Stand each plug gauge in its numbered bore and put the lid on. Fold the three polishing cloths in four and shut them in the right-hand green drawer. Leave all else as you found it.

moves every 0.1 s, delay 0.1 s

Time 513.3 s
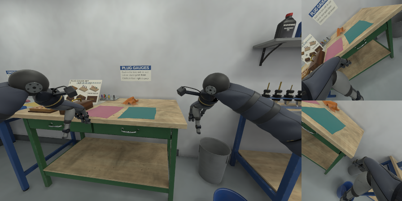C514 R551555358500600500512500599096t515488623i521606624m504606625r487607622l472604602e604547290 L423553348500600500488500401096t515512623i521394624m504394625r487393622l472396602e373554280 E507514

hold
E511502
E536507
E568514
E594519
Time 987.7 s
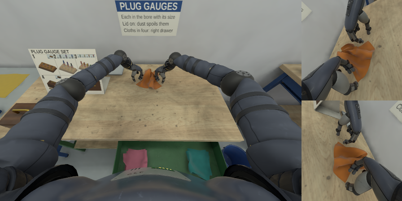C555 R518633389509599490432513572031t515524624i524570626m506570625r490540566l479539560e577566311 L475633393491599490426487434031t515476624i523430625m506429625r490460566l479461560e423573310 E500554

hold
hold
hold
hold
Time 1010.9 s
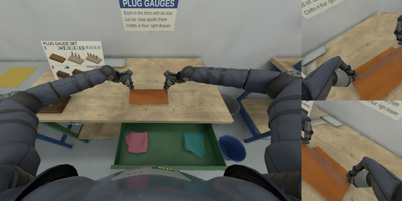C554 R526628368476596489482507598000t514540626i524550626m506550626r490544556l478542551e605556304 L467628369524596488484492402000t514456624i524450626m506449627r490457556l478458551e391571297 E500554

R502505505495500500500 L501502508495500500500
R502507507494500500500 L501503511494500500500
R502509508493500500500 L501506511493500500500
R502509508492500500500 L501507510492500500500
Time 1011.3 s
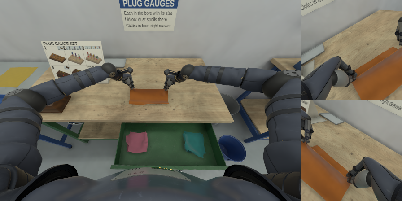C554 R527630370476595483482513598000t514540626i524550626m506550627r490544556l478542551e603557305 L467629372524595482484486402000t514456624i524450626m506449627r490457556l478458551e394571300 E500554

R502509506493500499500 L501508509493500500500
R501510505494500499500 L500509507494500500500
R501510504495500500500 L500511505495500500500t502485494i497509496m500511494
R501510504495500500500 L500512504495500500500t502486495m500510495
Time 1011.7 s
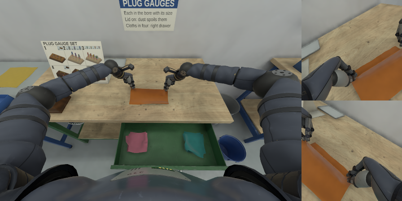C554 R527634372476593473482524596000t514540626i524550626m506550627r490544556l478542551e598559308 L468633375524593472483476404000t514456624i524450626m506449627r490457556l478458551e400572304 E500554

R501510504495500500500e490504505 L500512504495500500500
R500510504495500500500 L500512504495500500500
R501510504495500500500 L500512504495500500500m498510494
R501510503495500500500 L500512504495500500500
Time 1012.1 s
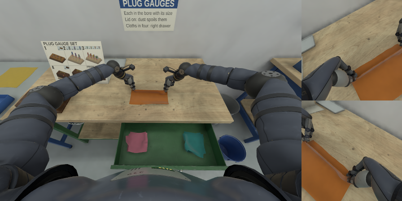C554 R527639374476591466482531593000t514540625i524550626m506550627r490544556l478542551e594562310 L468638377524590465483468407000t514457625i524452625m507450627r490457556l478458551e405575306 E500554

R501508502496500500500 L500509503496500500500
R501506501497500500500 L500506502497500500500
R500503501 L500503500
hold
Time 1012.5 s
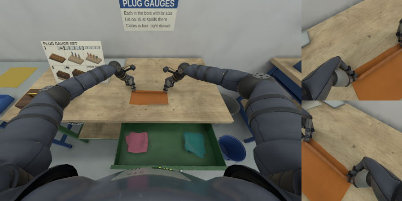C554 R528642374476588460482537591000t514540625i524550626m506550627r490544556l478542551e590565311 L468642378525588459483463409000t514458625i524452625m508450627r490457556l478458551e409576308 E500554

Lt502484494
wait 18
Lt503482493
Lt503483494
hold
hold
hold
hold
hold
R500499500m500492495 L500500501m498509495
R500499501t502514495i498494498m500495496r500499502l500499501 L500499501t502487496i498504499m498507496r500501502l500501501
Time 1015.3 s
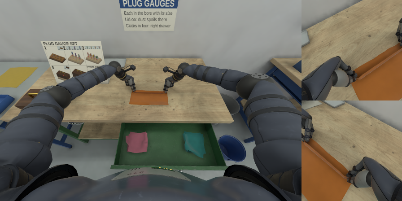C554 R528642375476588460482537591000t514540626i524550626m506550627r490544556l478542551e590565311 L468642378524588459483462409000t514459625i524453625m508450627r490457556l478458551e409576308 E500554

R500498502t501501498i500504500m500506498r500498506l501499503 L500498502t501500499i500493501m499496498r500502506l501501503
R500498502t500501499m500503499r500496507l501498507 L500498502i500495501m499498498l501503506
R500498503t500492499i500512499m500511499r500498507l501499505 L500498503t502510499i501487500m500489498r500501508l501502507
R500497503t501497499i501509500m500504500r500499505 L500498503t503503499i500493499m500497499
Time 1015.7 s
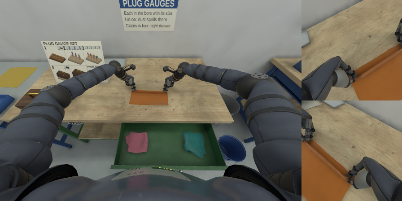C554 R528642375476588460482537591000t514539625i524551626m506553625r490541561l478540554e590565311 L468642379524588459483462409000t513460625i523450626m507446626r490459560l479460554e410576309 E500554

R500497504t501489499i500514498m500510500l500500502 L500496504t502510500i500486499m500490500r500501503
R500496505t500491500i500510499m500508500r500500502 L501496505t500509500i500488499m500491500r500500501l500500501
Ri500506500l500500502 L501497504i500491500m500492500e502495502
hold
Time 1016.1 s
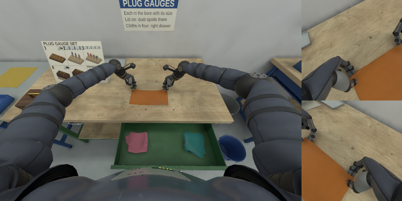C554 R528641377476588460482537591019t515530624i524565625m506563625r490540565l478539558e589565312 L468640380524588459483462409017t515469624i523436625m506437625r490460565l479461559e411576309 E500554

hold
hold
R500497502 L499497501
R500493504i500501500m500501500 L498494503t500501500m500499500
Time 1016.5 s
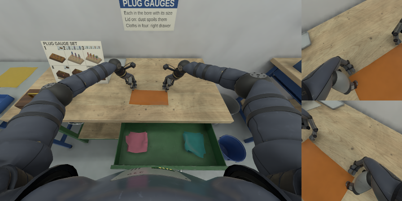C554 R528640377476588460482537591025t515527624i524567625m507567625r490540566l478540559e589565312 L468640381524588459483462409025t515473624i523433625m507433625r490460566l478461559e412574310 E500554

R500489506 L497489506
R500487506t500499500 L496486506
R498487504501499499500 L496486504501501501500
R496490501502497499500t500498500i500501500m500501500 L495490500502503502500i500499500
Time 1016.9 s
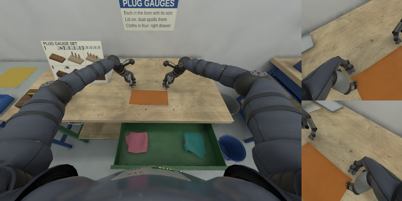C554 R528635380476588460482537591026t515526624i524568625m507568625r490540566l478540559e588563312 L467635383524588459483463409026t515474624i523433625m507432625r490460566l478461559e412573311 E500554

R495493498504493498500 L495492497504505502500
R495494498506491498500i500502500m500502500e502492500 L495493495506507502500t500501500m500499500
R493495496508489497500 L495492492508510503500
R492495495509487496500t500498500i500502500m500502500 L493492489509511504500
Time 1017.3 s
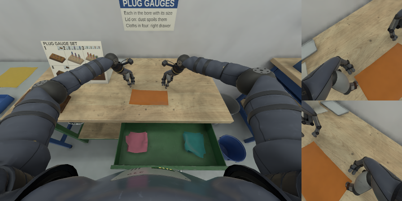C554 R526633379483592464473531591029t515525624i524569625m507569625r490540566l478540559e588561313 L464632382518591464476468408027t515474624i523432625m507432625r490460566l478461559e408571309 E500554

R491495493509487496500 L493492488509511504500
R490494493509487497500i500502500m500502500 L493492487508511504500t500501500i500499500m500499500
R490496493509487497500 L493492487508511504500
R490497493509486496500t501498500m500502500 L493493487508511504500
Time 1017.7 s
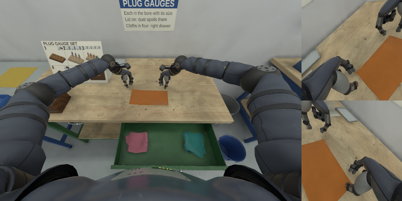C554 R522631377494597475457520588033t514523624i524571626m507571625r490540566l478540559e589558312 L461629377507596474463478410029t515475624i523431625m507431625r490460566l478461559e400569305 E500554

R489497492509486496500 L493494487508511504500
R489497492509487497500t500498500i500502500 L494494487509511504500t500501500i500499500
R489498492508487497500m500501500 L494494486508511504500
R489499492507486498500t500498500m500502500 L494495485507512503500m500499500e484494488
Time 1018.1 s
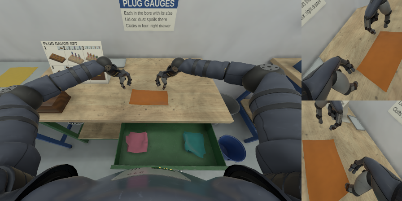C554 R518630374503599488441512580036t515521624i524572626m507573625r490540566l478540559e590557312 L458626372498599487449487415030t515476624i523431625m507430625r490460566l478461559e393568300 E500554

R488500493505485500500e497499502 L494495485506513499500
R489501494502484501500t500498500i500502500m500502500 L494495485504513497500t500501500
R488502493501484502500 L494496485502513496500
R487503493501484502500t500498500m500502500 L495497484502514496500i500499500
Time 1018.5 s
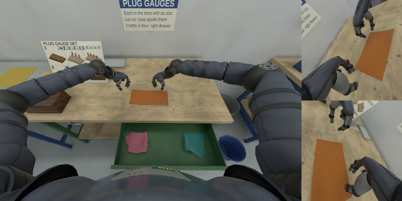C554 R513630372506600495425508565040t515519624i524574626m507575625r490540566l478540559e590556313 L455624366497600495434495425031t515476624i524430625m507430625r490460566l478461559e386566294 E500554

R488503493501484502500 L496497484503514495500
R488504493501484502500t500498500i500502500 L496497484503513495500t500501500m500499500
R487504493501484502500 L496497483503513496500
R487505493501484502500t500498500m500502500 L496497483502514496500
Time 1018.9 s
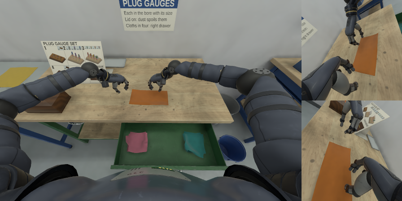C554 R508631369504600498411505545043t515518624i524576626m507576625r490540566l478540559e588561313 L453623359503600500420502440033t515477624i524429625m507429625r490460566l478461559e380567288 E500554

R486504493501483502500 L496498483502514496500
R487505493500483502500t500498500i499502500 L496497484503514496500i500499500
R488504493500484502500 L496498484503513496500
R488504494501486502500t500498500m500501500 L497498485502512496500
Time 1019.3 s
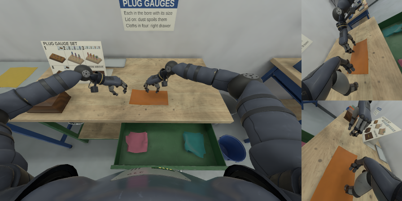C554 R502633366501600499403502522047t515516624i524578626m507578625r490540566l478540559e584567313 L452621352509600503410509458034t514477624i524429625m507429625r490460566l478461559e376568282 E500554

R490503495501488502500i500501500 L497499487501510497500
R492503496501490502500e492503502 L498498491501508497500
R496502497500494501500e494502502 L498499494501506498500
R498501499500497500500e496502501 L499499496
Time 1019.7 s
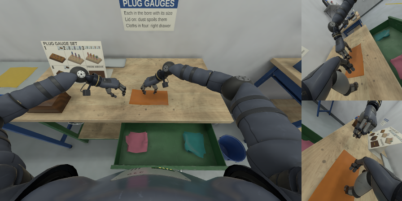C554 R498635364499600500400499506049t515515624i523579626m507579625r490540566l478540559e580570314 L451621348514599504406515471034t514477624i524428625m507429625r490460566l478461559e374568279 E500554

R499501499500498500500e498501500 L500500498500502500500
L500500499500501500500
R500500500
hold
hold
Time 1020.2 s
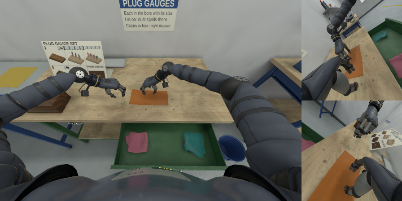C554 R497635364499600500400499503050t515514624i523579626m507579625r490540566l478540559e579571314 L451621347514599504405515473034t514477624i524428625m507429625r490460566l478461559e374569278 E500554

R500503500
R499508500
R498512500
R498514500
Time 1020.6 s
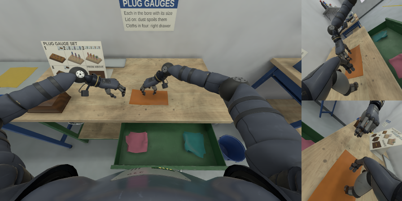C554 R497637364499600500400499503050t515514624i523579626m507579625r490540566l478540559e578571314 L451621347514599504405515473034t514477624i524428625m507429625r490460566l478461559e374569278 E500554

R498512500
R498509500
R499506500
R500506500
